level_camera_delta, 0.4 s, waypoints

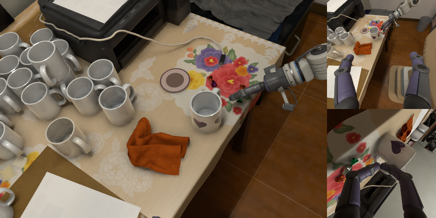R 95 683 446, -89 46 -5, -36 -77 -53, 0, tips 0 -11 143, 0 4 142. L -2 435 54, 18 59 79, 96 8 -28, 126, tips 0 75 146, 0 -74 147. Camera 739, -12 84 53, 99 14 0

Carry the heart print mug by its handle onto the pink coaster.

R496506502508496502518t500493503i500513505 L500500500500500500500
